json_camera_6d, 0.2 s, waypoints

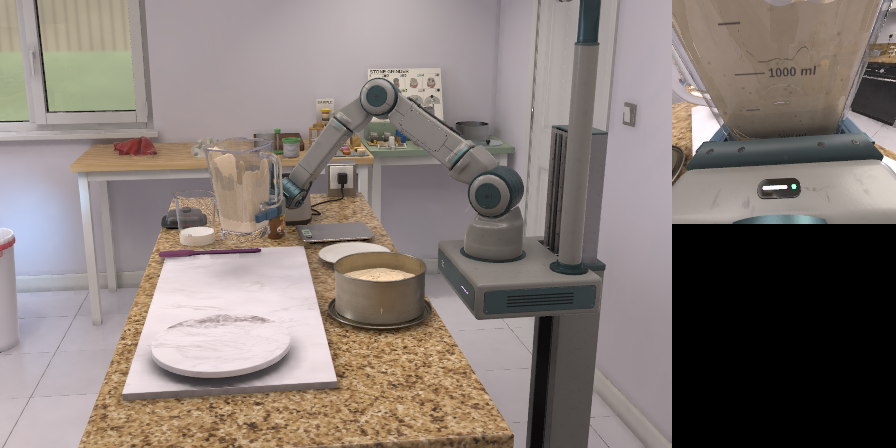R -236 -23 1885, -50 27 -82, -87 -14 47, 105. Base. Camera 669, -1 -96 -27
{"arm": {"position": [-0.236, -0.023, 1.885], "rotation": [-0.010, -0.952, -0.307, -0.868, -0.144, 0.475], "gripper": 0.105}, "base": [0.000, 0.000, 0.000]}

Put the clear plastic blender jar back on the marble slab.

{"arm": {"position": [-0.235, -0.025, 1.885], "rotation": [-0.009, -0.952, -0.305, -0.868, -0.144, 0.475], "gripper": 0.095}, "base": [0.000, 0.000, 0.000]}
